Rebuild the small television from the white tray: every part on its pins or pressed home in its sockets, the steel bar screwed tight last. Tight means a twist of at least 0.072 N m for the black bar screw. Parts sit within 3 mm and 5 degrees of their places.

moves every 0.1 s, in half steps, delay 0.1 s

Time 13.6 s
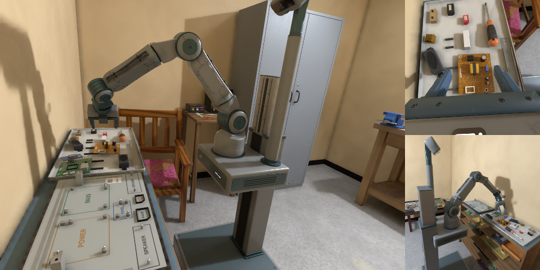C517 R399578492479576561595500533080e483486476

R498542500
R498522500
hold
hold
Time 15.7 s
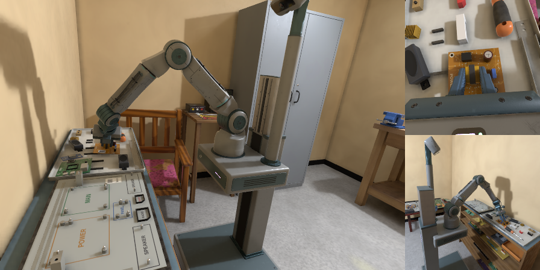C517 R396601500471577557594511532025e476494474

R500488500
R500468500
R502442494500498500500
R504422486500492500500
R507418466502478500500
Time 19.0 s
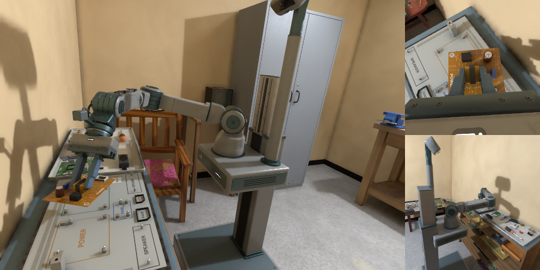C517 R430580374493576436401502513025e447542499

hold
hold
R516488502496506502500
R532478503492510504500
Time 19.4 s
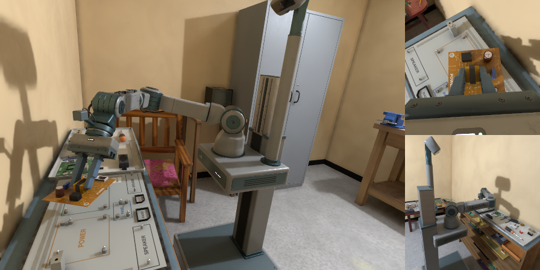C517 R431579374491576435401502515025e447540500

R542470505490514504500
R544468505490516504500
R540472503492514502500
R532478501492510502500e506480506
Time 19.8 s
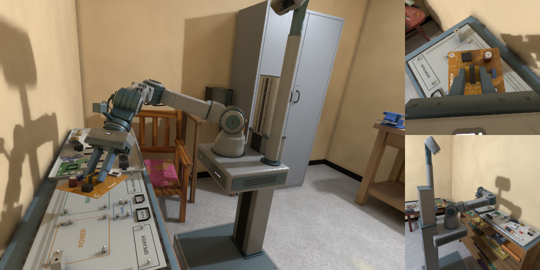C517 R440573375482571432403500525025e449532503

R516488502e502496504
R506496502498502500500
R500498500
hold
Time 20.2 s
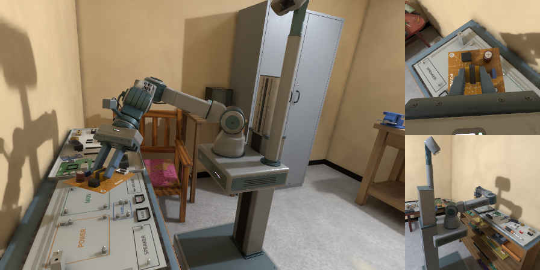C517 R442571375480569431404500528025e449531504

hold
Re512462498
Re524430497
R502498500e532416493
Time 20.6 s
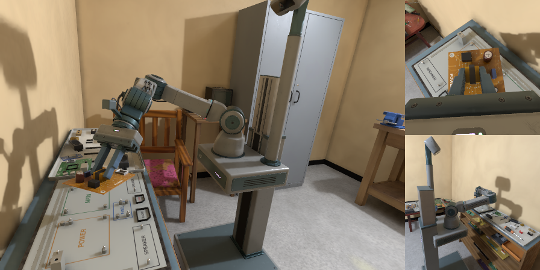C517 R442571375480569431404500528025e451524504

Re534422489
Re538424485
Re540428483
Re541432479
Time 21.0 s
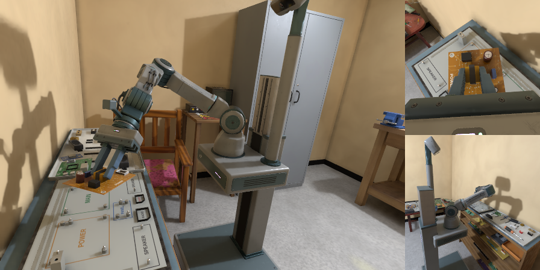C517 R442571375480569430404500528025e457512502

R500500502e541438477
R500500502502500500500e541446475
Re530464481
hold
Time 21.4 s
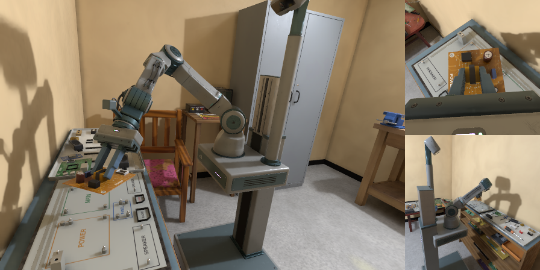C517 R442571375480570431404500528025e467497497

hold
hold
hold
R498500492492502504500
R496500486484500506500
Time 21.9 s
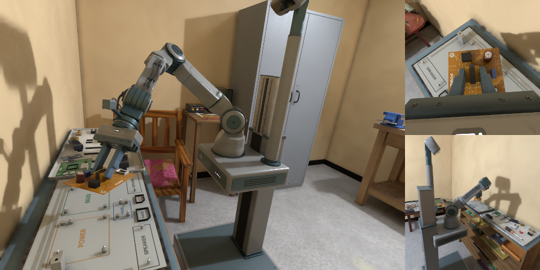C517 R442571375480569431404500528025e468496495

R500500482482498506500e508494488
R500504484484500504500
R498504482482498504500
R495502474484492504500
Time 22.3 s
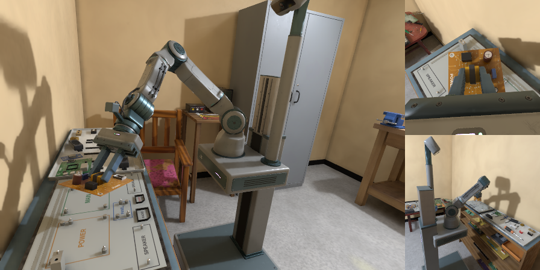C517 R442572372477561424404499528025e468496494

R493506472488488504500
R499512472498482502500
R501516478508480502500
R502512482510482502500
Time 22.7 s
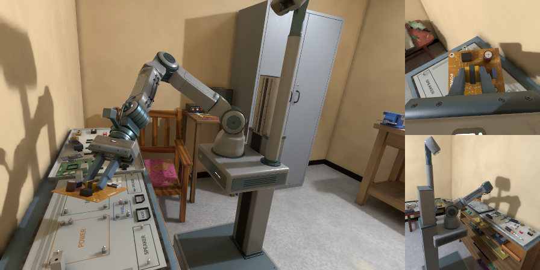C517 R441574366483555418402499520025e462504494

R496496484506486502500e593428400
R490492488506486502500e568460424
R492494486508482502500
R496508482514476500500
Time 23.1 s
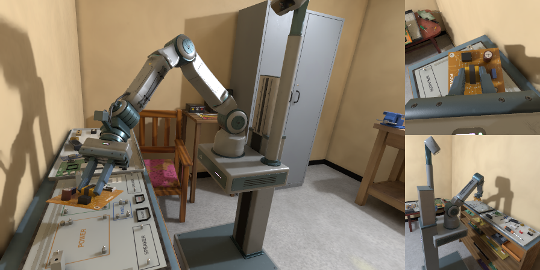C517 R441575362494560420400497505025e481490471

R495512476518472500500
R495514474518470502500
R495514476516472502500
R493514480514474502500
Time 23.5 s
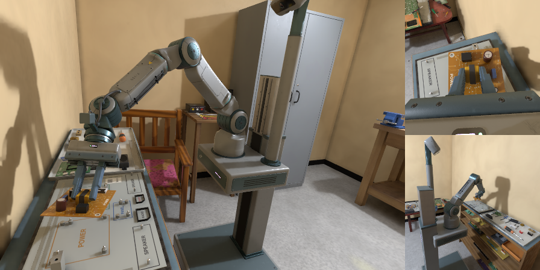C517 R440577357510569428401497484025e483496459

R496520482512476502500
R498536484512480500500
R496546488510484500500
R498546492
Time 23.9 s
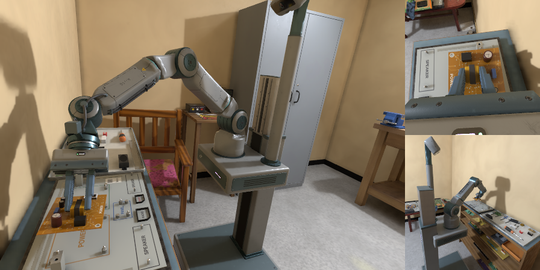C517 R439584354521576438405499467025e480505451

R498534498
R500516502
R500504502
R500500500500498500500
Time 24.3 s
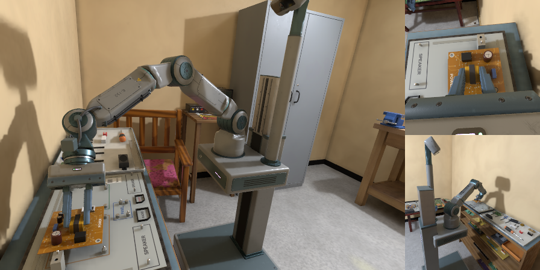C517 R439590353522576439406500465025e479508450

hold
R500498500500500500500
R502498502
R506500506
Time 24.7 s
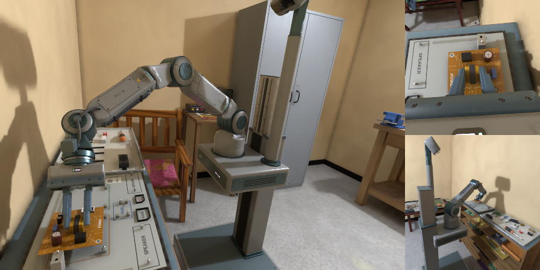C517 R439590353523576440406500465025e479508450

R508502508500500498500
R510502508
R508502506
R504506504500498500500
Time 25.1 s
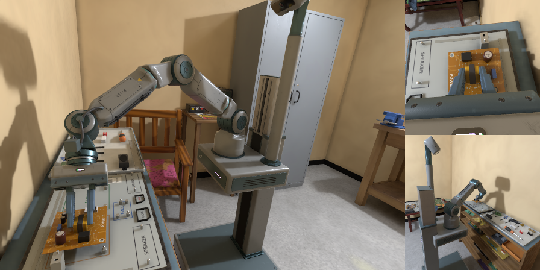C517 R441591354523576440406500465025e479507451

R500508502
R500510502
R500510500
R500512500
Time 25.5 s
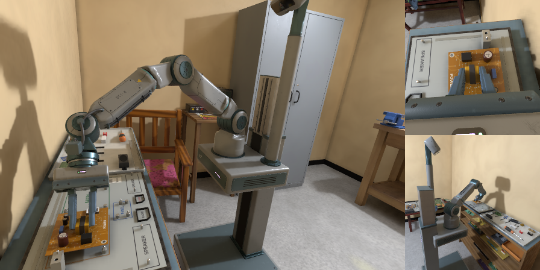C517 R441592355524576440407500464025e478508450

R500512500
R502510502
R500508502
R500510500
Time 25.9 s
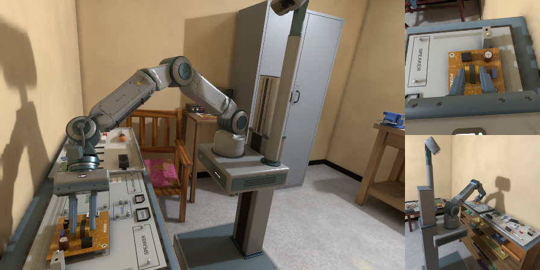C517 R441595355523576440407500464025e478509450

R500510500
R500506500500500500500
hold
hold
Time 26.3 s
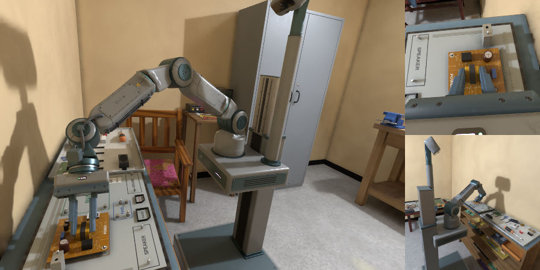C517 R441596355524577441407501464025e478510449

R500500500500500500500
hold
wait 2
R500500500500500500512
hold
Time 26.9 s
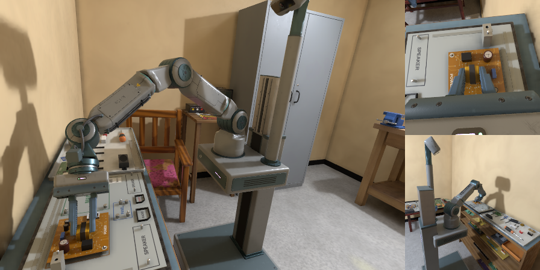C517 R441596355524577441407501464037e478510449

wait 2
R500496500
R500482500498500500500
R500462502498502500500
R494442510498512500500
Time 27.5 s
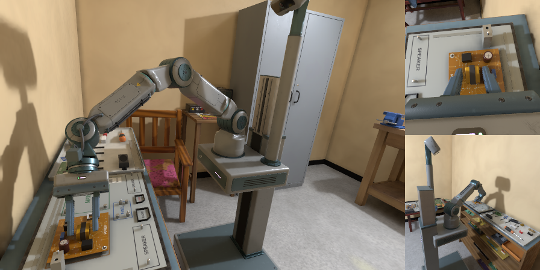C517 R441595355524577440407501464037e478509450

R488432516500522500503
R481444527500534500500
R477468533500544500503
R469488541500554500500
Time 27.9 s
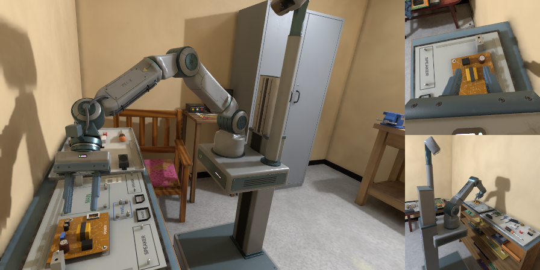C517 R439582358515576437402501479040e483499454

R467496545500560500503
R463500551500564500500
R463500555500566500503
R462500559502570500500
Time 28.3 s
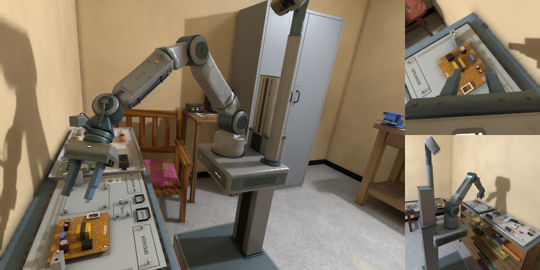C517 R430581369483576437404501527049e494487459

R464500559502570500503
R464502559500570500500
R464504561500570500504
R464504563502570500500
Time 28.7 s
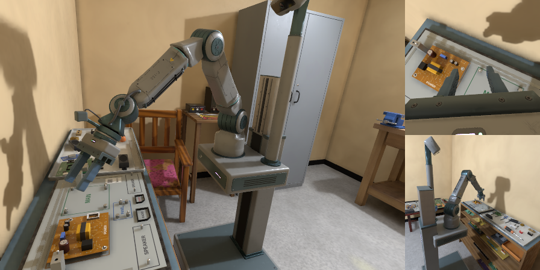C517 R422581382455577454430502571056e509485449

R468502563502570500500
R468500563502570502500
R468498563502570502506
R470498563502570500500e558614404
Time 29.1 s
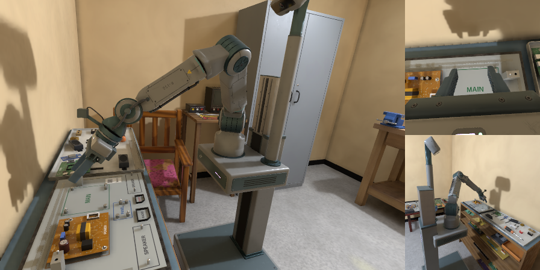C517 R415581395438577482474501596062e528500428

R472498563502570500503e530614423
R474500565502572500500e506614438
R476500565502572500503e483604454
R476500565502570500500
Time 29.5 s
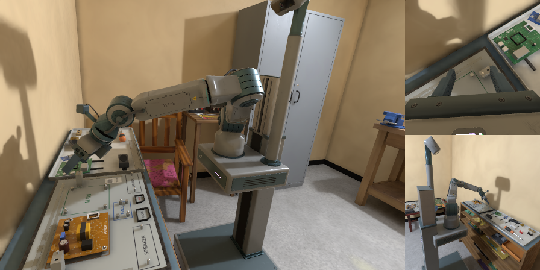C517 R409581408438577515525501597068e530522415

R476500567502570500503
R478502565500570500500
R480502561500568500500
R481500557500564500500
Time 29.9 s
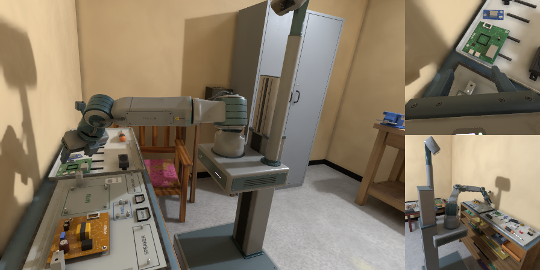C517 R404581422453577544569500572071e516536413

R485500550500556500504
R489510540500548500500
R491520532500540500500
R493530522500526500500
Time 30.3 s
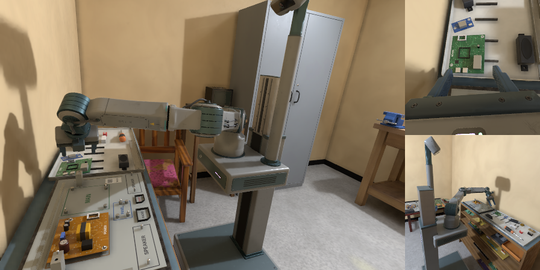C517 R402582432474576559592500540075e501542417

R496536512500512500500
R500524502
R500510500
hold
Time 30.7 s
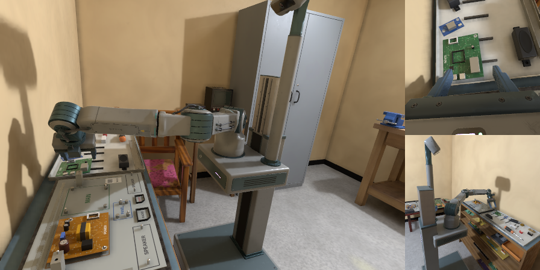C517 R401588434479576562595500532075e498545418

R500500500
R500500502500500498480
R498510516500498494500
R495522532500494490480
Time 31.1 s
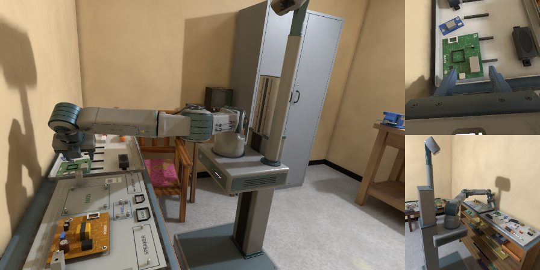C517 R401589435480577561595498532055e498545418

R493536540500494488500
R495544536500494490500
R497544524
R498536510500498498500
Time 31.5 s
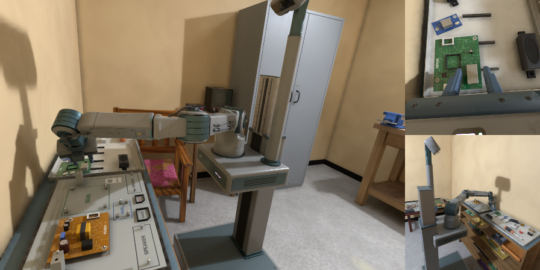C517 R399597442483578560593492536040e496547419

R500522502
R500508500500500500497
R500500500500500500497
R500498500
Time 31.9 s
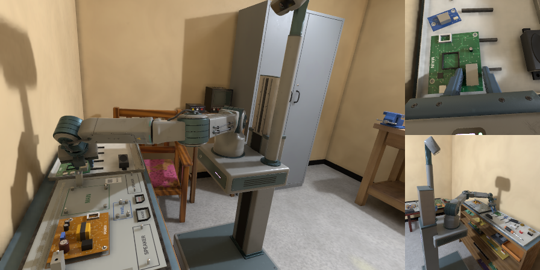C517 R399600442483578561593492536037e496549419

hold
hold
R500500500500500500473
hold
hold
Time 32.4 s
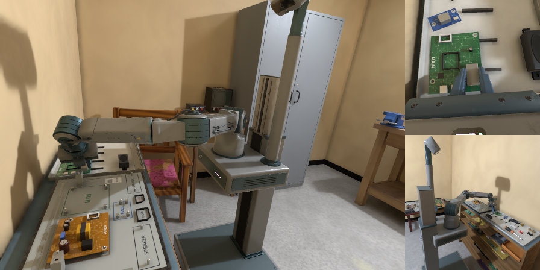C517 R399600442483578561593492536021e496549419

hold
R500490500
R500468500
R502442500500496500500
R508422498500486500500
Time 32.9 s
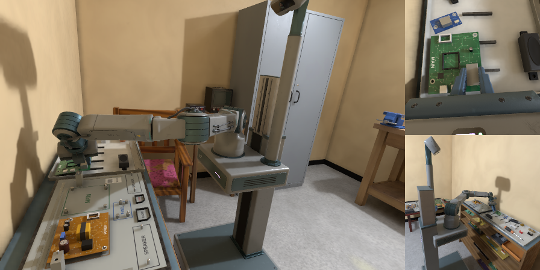C517 R399596442483578560593492537021e496547419

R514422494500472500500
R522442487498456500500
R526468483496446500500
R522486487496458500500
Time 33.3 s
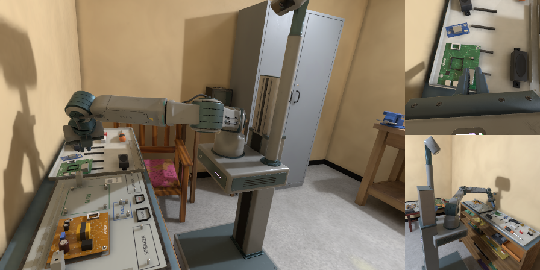C517 R403581440466579551578492563010e511534415

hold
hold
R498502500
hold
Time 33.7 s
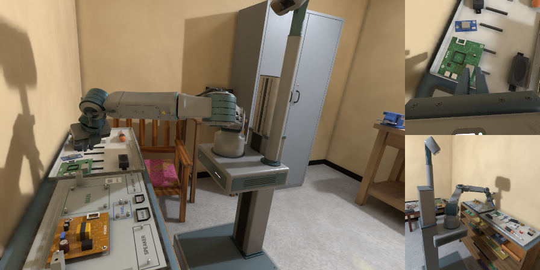C517 R405581439462579548572493569010e514531415

R500500500500502500528
R496506502500508500500
R494512502502514500500
R490520502504522500500
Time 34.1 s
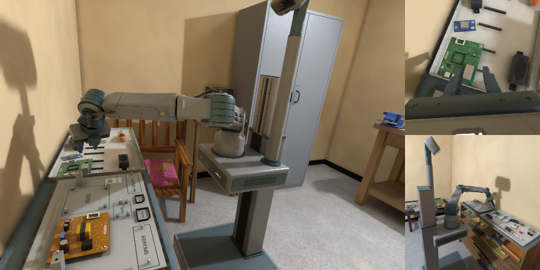C517 R404582439465579550576493564038e512533415

R490524502504528500500
R490526502502530500500
R490526502502528500500
R490526502504526500500
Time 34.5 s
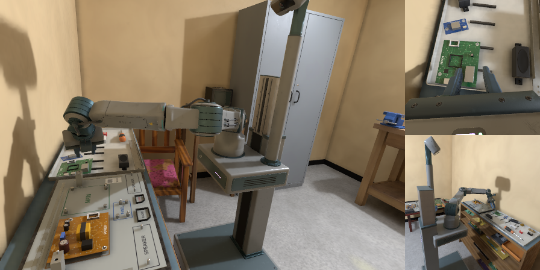C517 R402587440476578558588491547038e503541417

R490530502502522500500
R492540506502516500500
R496548510500508500500
R498546506
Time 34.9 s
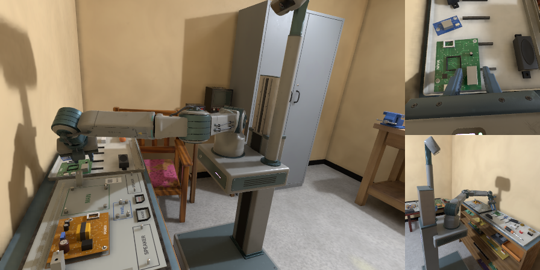C517 R400596441484577562593490536038e497548419

R498534504
R498518500500500500500
R500506500
hold
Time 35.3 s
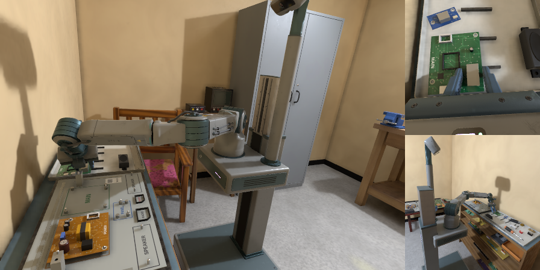C517 R400600441484577562593490536038e496550419

hold
R500498500500500500472
hold
hold
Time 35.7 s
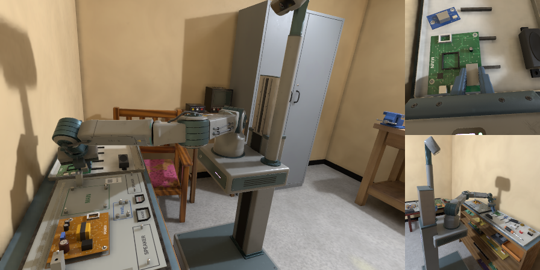C517 R400600441484577562593490536021e496550418

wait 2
R500490500
R500478500
R500466500
R500458500
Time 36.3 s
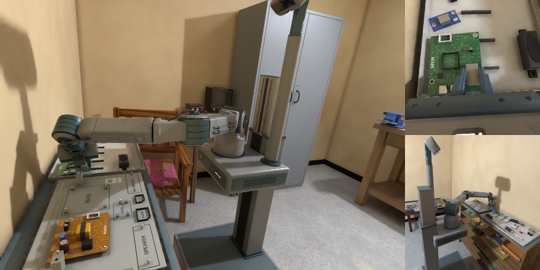C517 R400596441484577562593491536021e496548419

R500458502
R500462502
R500478500
R500492500
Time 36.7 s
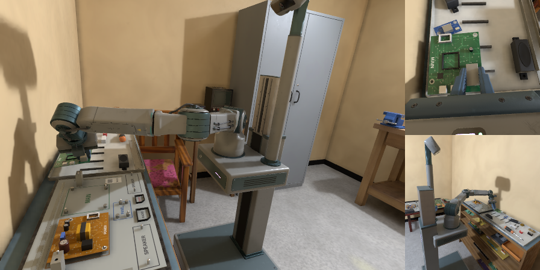C517 R400589441484577562593491536021e496544419

hold
hold
R500478500
R502456500500498500500
R508446498500486502500
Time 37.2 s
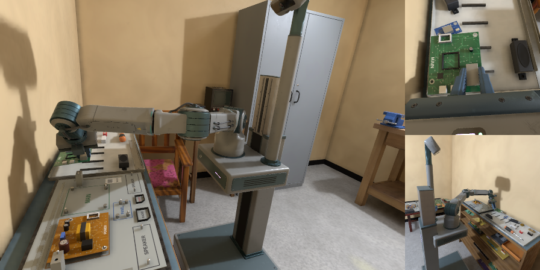C517 R400586441484577562593490536021e496542420

R512454494500472502500
R518470488498462500500
R520488487498454500500
R524500485498448500500
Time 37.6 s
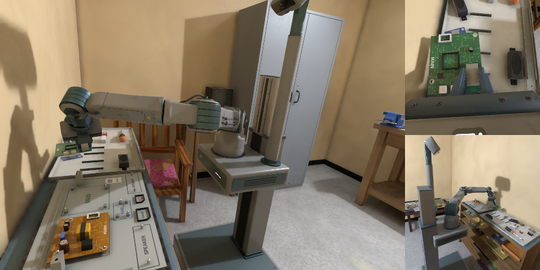C517 R403578440471578556583491555021e510534415

R526500481498442500500
R525500479496440500500
R525498477496440500500
R523500475496440498500
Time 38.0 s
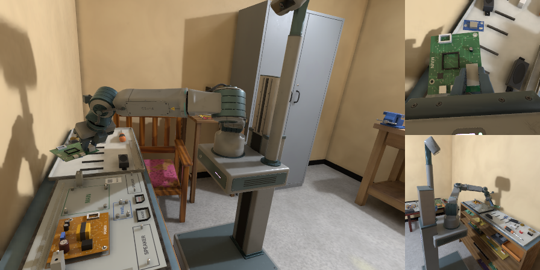C517 R408578436451579537553493585021e526521416

R521500475498440498500
R519498475498438498500e512386568
R519498473498438496500e492380586
R517498474498440496500
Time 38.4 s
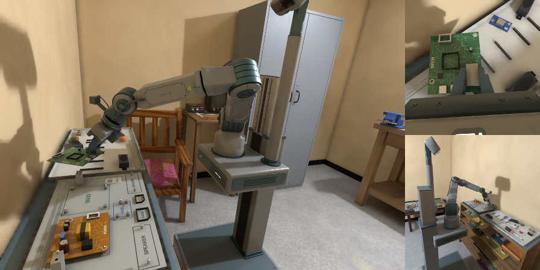C517 R413578430441580511510494599021e529498429

R515500472498440498500
R513500468498438498500
R511498468498438498500
R509498468496438500500
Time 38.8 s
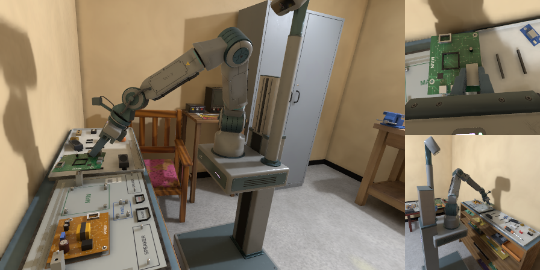C517 R416579424444581484466496594021e518480452

R507498468496438500500e430470596
R503498468496438500500e438488570
R501502462496438500500e439502550
R497502464496438500500
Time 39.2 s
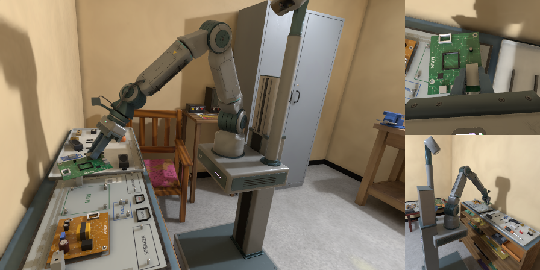C517 R417579417457581459429497570021e504476468

R497504466496438500500
R495506464496438498500
R493506464496438498500
R491504466496438498500
